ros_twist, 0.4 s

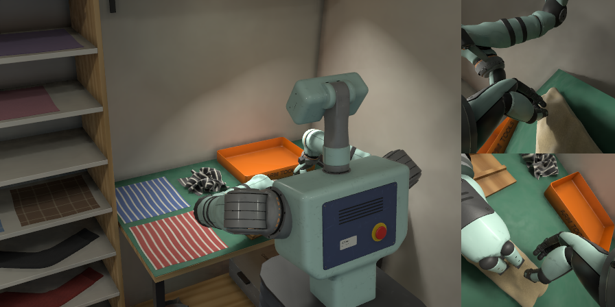R 509 -269 64, -40 -3 -92, 91 8 -40, 30, tips 13 18 105, 18 61 105, 3 61 105. L 474 -228 49, 4 -53 -85, -7 84 -53, 2, tips 13 -32 104, 18 -46 105, 3 -47 105. Base. Camera -789 782 1013, 78 -44 -44, -48 -87 2

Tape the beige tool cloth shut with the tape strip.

right_twist: {linear: {x: 0.028, y: -0.035, z: 0.046}, angular: {x: 0.03, y: -0.36, z: 0.03}}
right_gripper: {position: 0.030}
right_thumb: {thumb_x: 0.000, thumb_y: 0.000, thumb_z: 0.000}
right_index: {index_x: 0.000, index_y: 0.000, index_z: 0.000}
right_middle: {middle_x: 0.000, middle_y: 0.000, middle_z: 0.000}
left_twist: {linear: {x: 0.000, y: 0.000, z: 0.000}, angular: {x: 0.00, y: 0.00, z: 0.00}}
left_gripper: {position: 0.006}
left_thumb: {thumb_x: 0.000, thumb_y: 0.000, thumb_z: 0.000}
left_index: {index_x: 0.000, index_y: 0.000, index_z: 0.000}
left_middle: {middle_x: 0.000, middle_y: 0.000, middle_z: 0.000}
cmd_vel: {linear: {x: 0.000, y: 0.000}, angular: {z: 0.000}}
